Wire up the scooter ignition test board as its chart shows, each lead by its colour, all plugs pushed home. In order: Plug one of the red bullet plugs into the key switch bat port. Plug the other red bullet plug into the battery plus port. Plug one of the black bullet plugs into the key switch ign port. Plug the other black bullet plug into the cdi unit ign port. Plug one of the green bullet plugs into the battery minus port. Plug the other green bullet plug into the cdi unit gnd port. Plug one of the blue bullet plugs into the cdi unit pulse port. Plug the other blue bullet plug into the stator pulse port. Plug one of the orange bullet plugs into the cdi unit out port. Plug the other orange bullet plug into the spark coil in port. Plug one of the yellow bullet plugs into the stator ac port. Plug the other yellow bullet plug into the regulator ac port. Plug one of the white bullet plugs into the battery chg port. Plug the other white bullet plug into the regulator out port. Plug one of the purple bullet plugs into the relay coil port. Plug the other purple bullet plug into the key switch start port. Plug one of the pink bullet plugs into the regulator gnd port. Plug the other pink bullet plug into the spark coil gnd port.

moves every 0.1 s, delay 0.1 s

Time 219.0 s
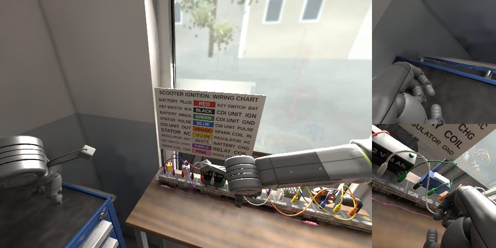C525 R544611332507600496555500583006t518532606i518562608m507544574r490540566l479539560e599538292 L408592320493600495560500420006t518468606i518437608m507456574r490460566l478461560e367540250

B492451427
B491450425
B491449423
B492451426
B492454430
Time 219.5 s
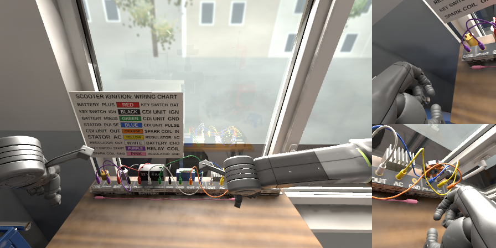C525 R543611332507600496555500583006t518532606i518562608m507544574r490540566l479539560e598538292 L407592320493600495560500420006t518468606i518437608m507456574r490460566l478461560e366540249

B493458437
B495464447
B496471457
B497480470
B499489483
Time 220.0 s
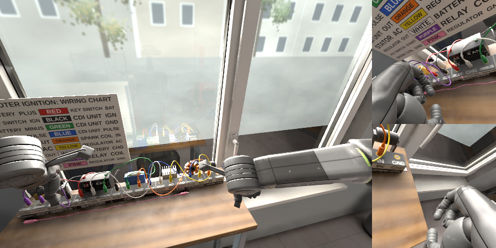C525 R542611332507600496555500583006t518532606i518562608m507544574r490540566l479539560e595538294 L407592321492600495560500420006t518468606i518437608m507456574r490460566l478461560e363540248

hold
hold
hold
hold
hold
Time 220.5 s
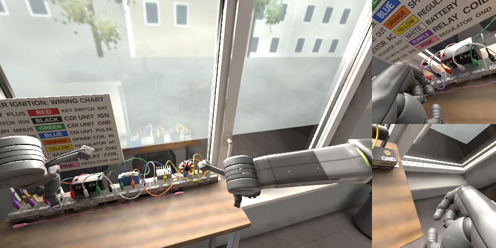C525 R543611332507600496555500583006t518532606i518562608m507544574r490540566l479539560e599538293 L407593321493600495560500420006t518468606i518437608m507456574r490460566l478461560e367540250

R497500501501502501500t500502500i500498500 L497501499501497499500t499498500i500502500
R489501504501504502500t500505500i501495500 L489506499502494498500t499495500i500505500
R479502508502506503500 L478512500503489497500
R471503512503509504500 L470516500504486496500t500497500i500504500
R466504513504511505500 L466519500504483496500i500502500
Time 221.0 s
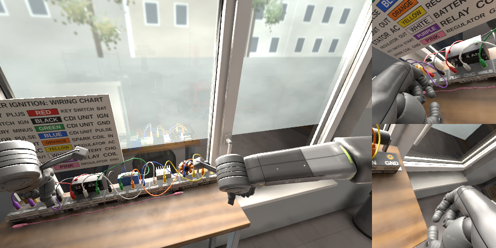C525 R537611335504600497560500580000t518536606i519558608m507544574r490540566l479539560e594539296 L401596321497600497568500427000t517464606i518442608m507456574r490460566l478461560e365543248

R464504514505511506500t500499499i500498499m500500499l500500499 L464520499505481496500t500501500
R465504515506511506500t500498500i500499500m499500500l501500500 L464520500506481496500t501501499i501503499l500500499
R465504515506512505500 L464520500507481496500t501500500i500501500l501500500
R465504514505512505500t500503499i500497499m500500499r500500499l500500499 L464520500507481497500t500499499i500502499
R465504514505512505500t500501500i499500500m500500501r500500501l500499500 L465520499507481497500t500499500i500499500
